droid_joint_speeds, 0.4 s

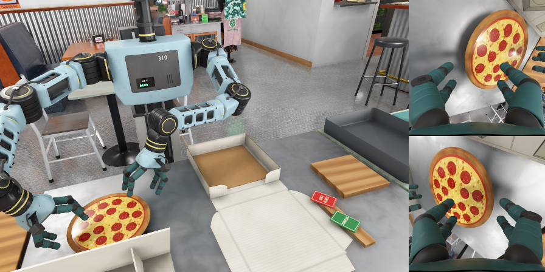R joints 84 46 -100 48 -57 87 -112, 544 -341 87, -16 44 -88, 29 -83 -47, 77, tips 18 -46 131, 19 46 131, -19 46 131, -19 -46 131. L joints 65 7 -76 84 -116 70 1, 471 -137 90, 13 -43 -89, 28 -85 45, 79, tips 19 47 131, 19 -48 131, -19 -47 131, -19 47 131. Torso joints 687. Base. Camera 1127 -134 622, -83 26 -50, 33 94 -5

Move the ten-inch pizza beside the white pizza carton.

[0.00, 0.00, 0.00, 0.00, 0.00, 0.00, 0.00, 0.31, 0.000, 0.000, 0.000, 0.000, 0.000, 0.000, 0.000, 0.000, 0.000, 0.000, 0.000, 0.000, 0.00, -0.06, -0.01, -0.07, -0.02, -0.02, 0.02, 0.30, 0.000, 0.000, 0.000, 0.000, 0.000, 0.000, 0.000, 0.000, 0.000, 0.000, 0.000, 0.000, 0.000, 0.000, 0.000, 0.000]
